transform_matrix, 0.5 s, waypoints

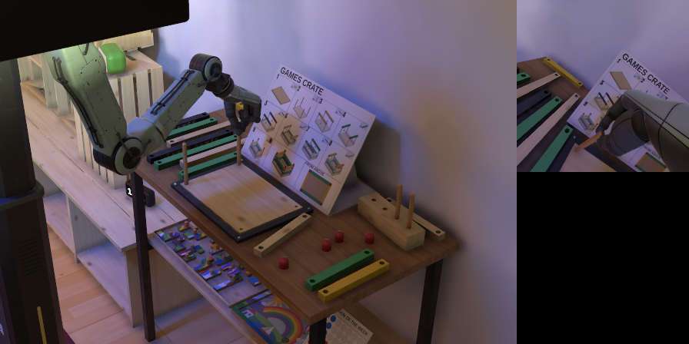R 633 116 140, 0 0 -100, 100 -2 0, 0, tips 14 48 148, 25 65 150, 8 54 85, -14 51 75. Base. Camera -604 -1616 1289, 51 68 -52, 80 -60 0
matrix: 0.018 1.000 0.004 0.633 1.000 -0.018 -0.003 0.116 -0.003 0.005 -1.000 0.140; gripper: 0.000; thumb: 0.014 0.048 0.148; index: 0.025 0.065 0.150; middle: 0.008 0.054 0.085; ring: -0.014 0.051 0.075
base: 0.000 0.000 0.000

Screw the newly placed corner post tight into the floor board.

matrix: 0.018 1.000 0.002 0.632 1.000 -0.018 -0.004 0.117 -0.004 0.002 -1.000 0.141; gripper: 0.003; thumb: 0.020 0.039 0.149; index: 0.021 0.072 0.150; middle: 0.008 0.053 0.085; ring: -0.013 0.051 0.074
